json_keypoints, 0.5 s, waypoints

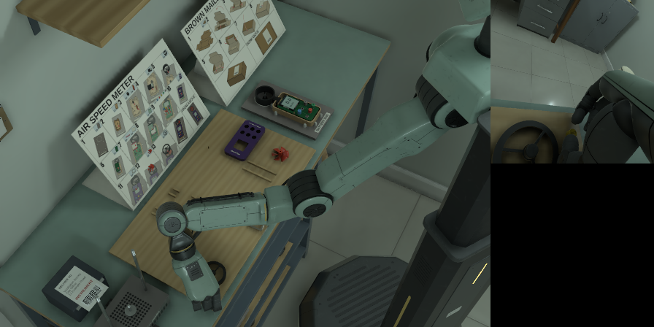R 143 577 794, 0 0 -100, -100 0 0, 9, tips 22 37 128, 24 76 130, 8 52 89, -13 48 80. Base. Camera -490 780 2288, 52 -27 -81, -47 -88 -1
{"arm": {"points": [142.2, 577.2, 914.0, 157.0, 577.0, 794.0, 128.4, 577.0, 793.9], "thumb": [22.4, 36.6, 128.3], "index": [23.7, 76.4, 130.2], "middle": [8.3, 52.2, 89.5], "ring": [-13.2, 48.3, 79.5]}, "base": [0.0, 0.0, 0.000]}

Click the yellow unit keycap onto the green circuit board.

{"arm": {"points": [142.2, 577.0, 914.0, 154.0, 576.9, 794.0, 131.4, 576.9, 793.9], "thumb": [22.4, 40.6, 128.3], "index": [24.7, 71.0, 130.2], "middle": [8.3, 52.3, 89.2], "ring": [-13.2, 48.4, 79.1]}}
